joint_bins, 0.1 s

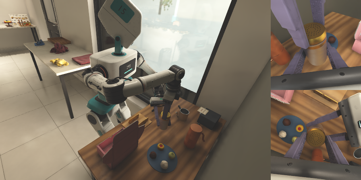R joints 107 29 -93 88 -76 96 -124, 488 -129 199, 0 -1 -100, -6 100 -1, 57. L joints 50 18 -65 111 -148 56 -153, 492 -135 124, 50 -71 -50, -81 -58 0, 57. Torso joints 316. Base. Camera 588 -725 715, -39 75 -54, 87 49 6

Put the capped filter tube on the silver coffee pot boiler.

129 128 126 129 129 126 169 104 128 128 128 128 128 128 128 94 128 128 128 128
